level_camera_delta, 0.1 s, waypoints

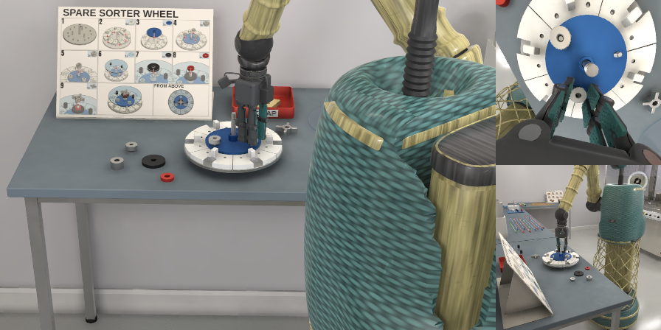R 26 879 1793, 0 100 -1, 54 0 84, 26. Base. Camera 958, 1 47 88, 100 -2 0

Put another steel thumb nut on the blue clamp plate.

R500498500501500499510 B500500500
